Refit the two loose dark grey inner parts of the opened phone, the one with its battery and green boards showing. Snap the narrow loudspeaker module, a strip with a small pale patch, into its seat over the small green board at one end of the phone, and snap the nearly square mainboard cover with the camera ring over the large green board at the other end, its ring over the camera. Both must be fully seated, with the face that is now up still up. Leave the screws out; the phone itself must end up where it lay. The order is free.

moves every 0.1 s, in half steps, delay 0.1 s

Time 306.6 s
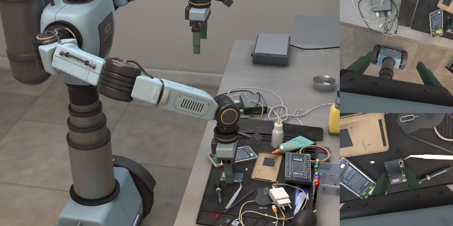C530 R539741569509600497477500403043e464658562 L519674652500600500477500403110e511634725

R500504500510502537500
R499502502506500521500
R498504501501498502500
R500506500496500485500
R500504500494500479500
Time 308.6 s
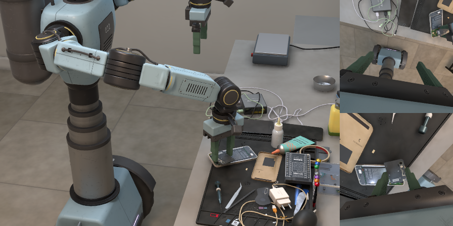C530 R533735587499600500412499452043e467653566 L519674652500600500477500403110e511634725

R493508520502528499500
R498506507500510500500
R500502500500502500500
R500502500
hold
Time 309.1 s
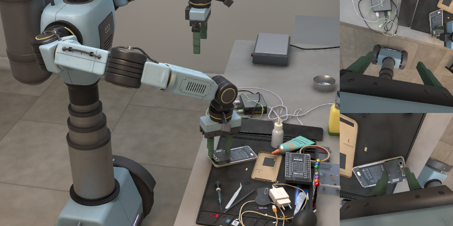C530 R532737591499600500405500469043e468652566 L519674652500600500477500403110e511634725

hold
R500504500504500501500
R500508500507498502500
R500510500505498503500
R500510500
R499508502
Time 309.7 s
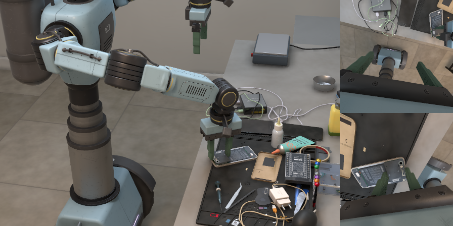C530 R532738591498600503405499468043e468654566 L519674652500600500477500403110e511634725

R500504500
R500504500
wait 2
R500502500
R500500500500500500510
R500500500500500500504
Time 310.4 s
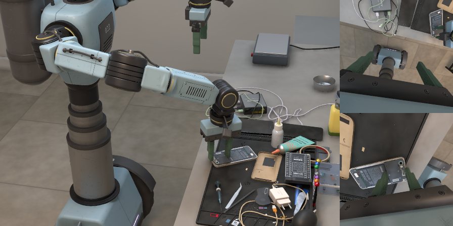C530 R532739591498600503405499468043e468654566 L519674652500600500477500403110e511634725

hold
R500494500
R500490500
R500490500
hold
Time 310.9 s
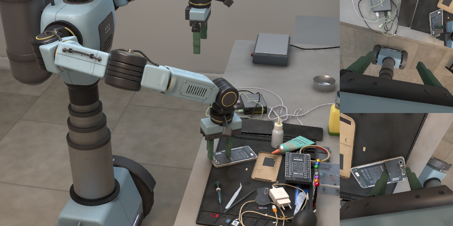C530 R532738591498600503405499468047e468654566 L519674652500600500477500403110e511634725

R500500500
hold
R500500500500500500467
R500502500
R502502499498500499500
R502502499495500497500
